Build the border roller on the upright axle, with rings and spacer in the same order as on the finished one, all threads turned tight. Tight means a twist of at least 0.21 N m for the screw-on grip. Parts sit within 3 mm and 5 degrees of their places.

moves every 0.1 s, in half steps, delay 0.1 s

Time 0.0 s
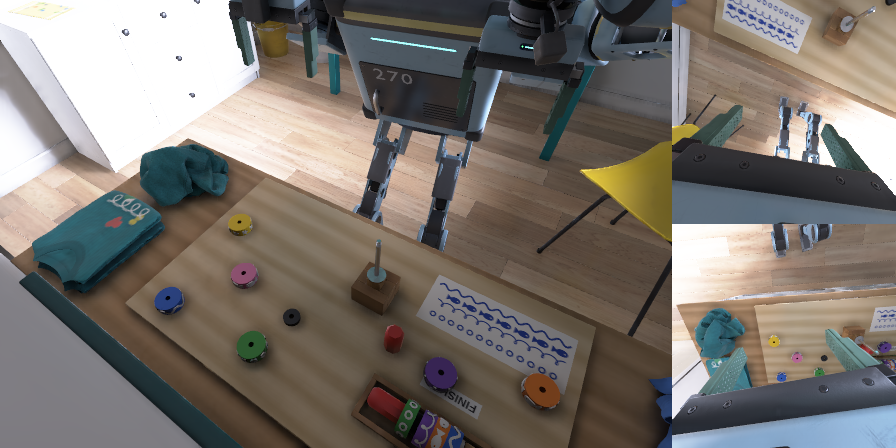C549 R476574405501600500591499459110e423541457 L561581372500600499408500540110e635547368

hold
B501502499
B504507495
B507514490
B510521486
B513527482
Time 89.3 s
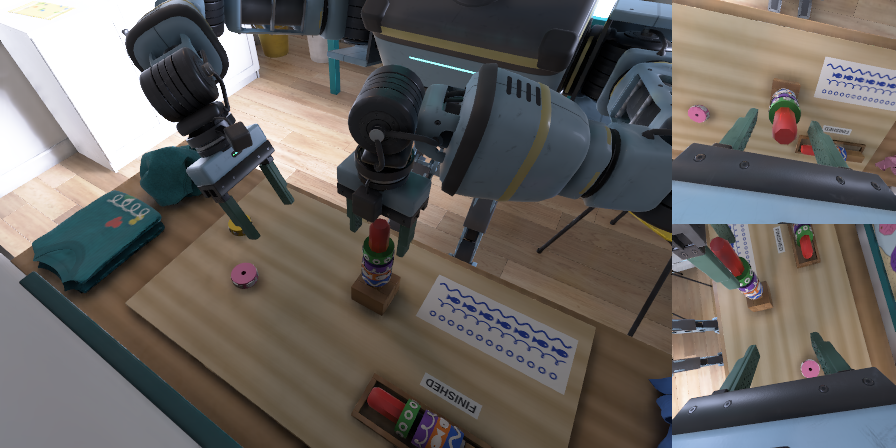C549 R474605348542587472446500416072e437561439 L515608340500600500581500441070e589565325

L500434500e498460510
L516430511
L545444526
L565462536
L570478539
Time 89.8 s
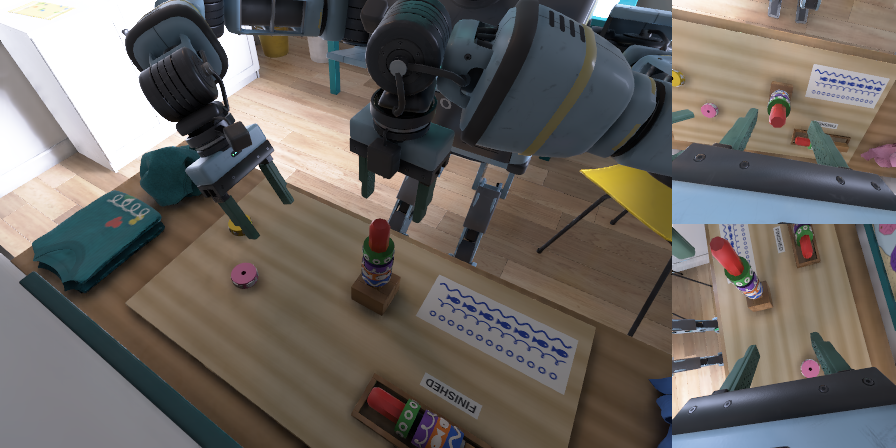C549 R474605348542587472446500416072e437561439 L523592345499600500581500441070e595557325

L559486534e542488492
L541490524e532480499
L525494515e522482501
hold
L502500502
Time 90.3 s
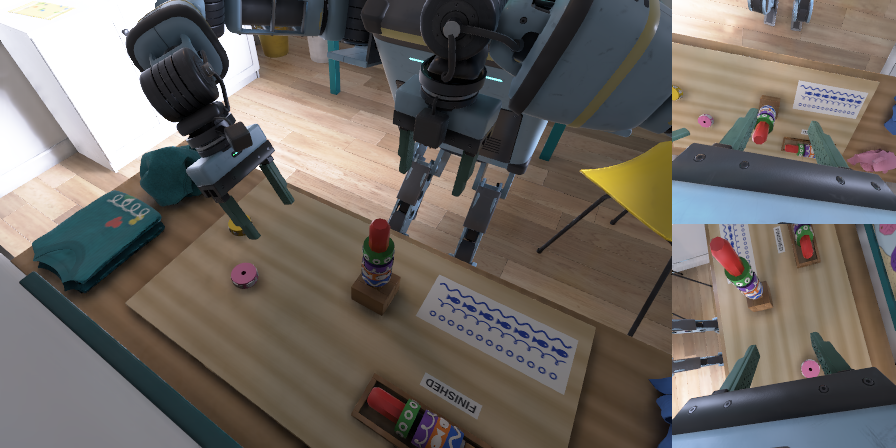C549 R474605348542587472446500416072e437561439 L533590351499600500581500441070e603554324

hold
hold
hold
hold
hold
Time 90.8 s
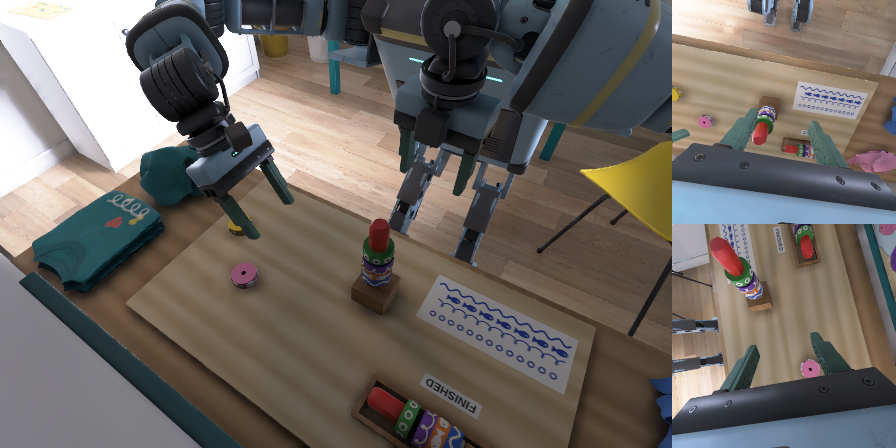C549 R474605348542587472446500416072e437561439 L533590351500600500581500441070e602554324

hold
hold
hold
hold
hold
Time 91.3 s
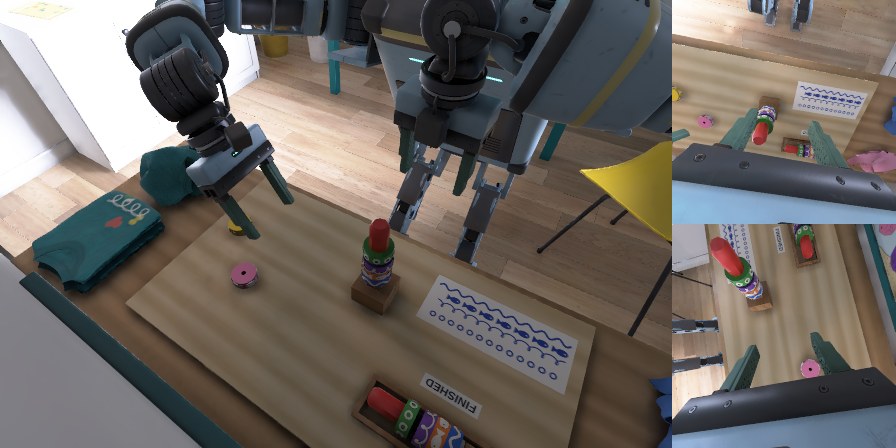C549 R474605348542587472446500416072e437561439 L533590351500600500581500441070e602554324

done
